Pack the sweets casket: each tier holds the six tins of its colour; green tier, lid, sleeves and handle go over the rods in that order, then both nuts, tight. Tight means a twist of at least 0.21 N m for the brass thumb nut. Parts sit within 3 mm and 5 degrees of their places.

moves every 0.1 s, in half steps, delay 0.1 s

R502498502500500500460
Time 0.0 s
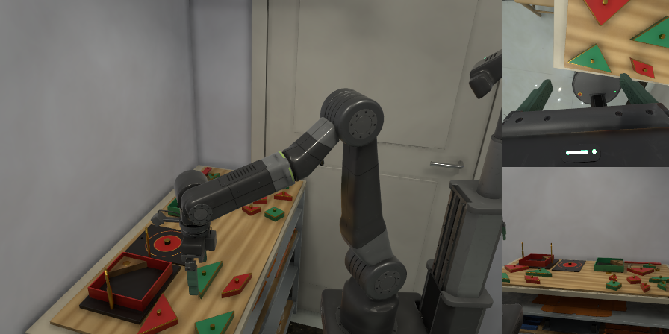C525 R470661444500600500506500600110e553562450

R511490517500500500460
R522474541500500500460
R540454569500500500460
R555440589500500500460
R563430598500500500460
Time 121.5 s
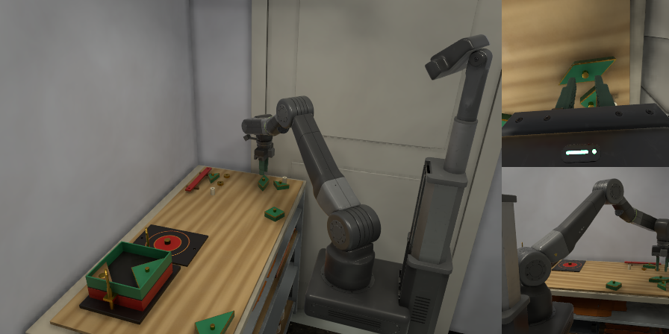C525 R517700663500600500543500590030e539602582

R501534496
R502540498
R502532498
R502518498
hold
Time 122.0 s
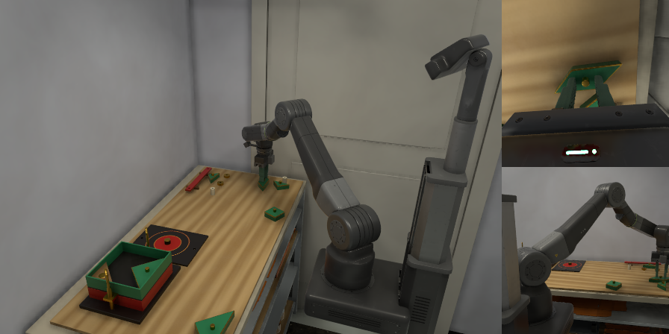C525 R517709663500600500543500590030e538606584

hold
R502496498500500500470
hold
hold
hold
hold
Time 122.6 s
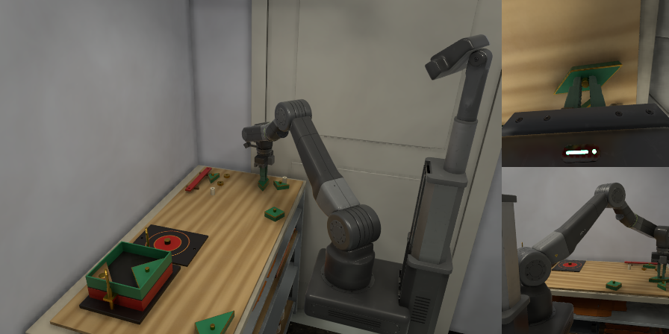C525 R517709663500600500543500590012e538606584

hold
R492470485
R482442470
R467422452
R454418436
R449416427
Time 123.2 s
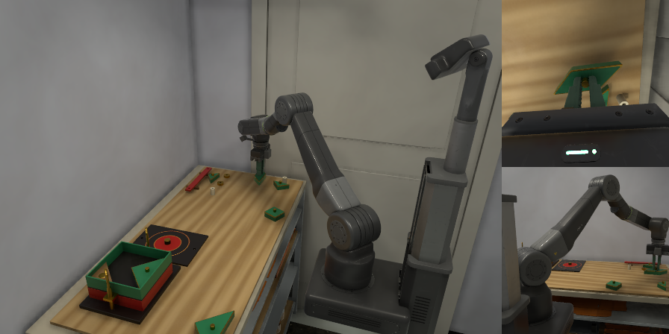C525 R510694653500600500543500590012e537595574

R447416425
R447416427498498500500
R447418425
R444424421500498500500
R441430418
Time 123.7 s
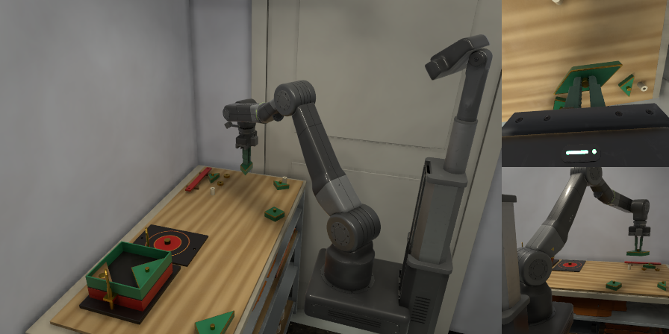C525 R494672633500600500542500591012e536581556

R439438414
R437446412
R434452411498498500500
R434458407
R432464405
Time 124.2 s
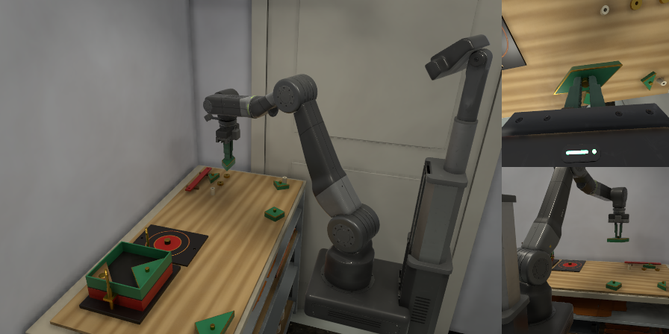C525 R476658609500600500541500591012e534575540

R431470403500498500500
R431476403
R429480403500498502500
R429486403
R429490401498498500500
